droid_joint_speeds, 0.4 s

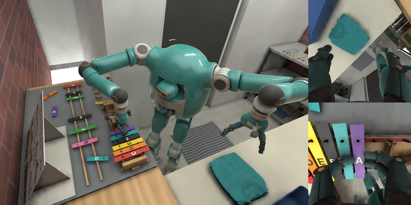R joints 81 57 -62 118 -98 92 25, 413 -138 891, 1 1 -100, -61 -79 -1, 19, tips 0 -19 130, 12 16 131, -12 16 131. L joints 14 107 23 115 -66 101 -55, 340 402 1080, 0 0 -100, 0 -100 0, 126, tips 0 75 145, 12 -74 147, -12 -74 147. Torso joints 453. Base. Camera 929 256 1646, -70 -31 -65, -46 89 8

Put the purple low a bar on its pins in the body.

[0.00, 0.00, 0.00, 0.00, 0.00, 0.00, 0.00, 0.78, 0.000, -0.013, 0.002, 0.000, 0.013, 0.001, 0.000, 0.013, 0.001, 0.00, 0.00, 0.00, 0.00, 0.00, 0.00, 0.00, 0.00, 0.000, 0.000, 0.000, 0.000, 0.000, 0.000, 0.000, 0.000, 0.000, 0.000, 0.000, 0.000, 0.000]
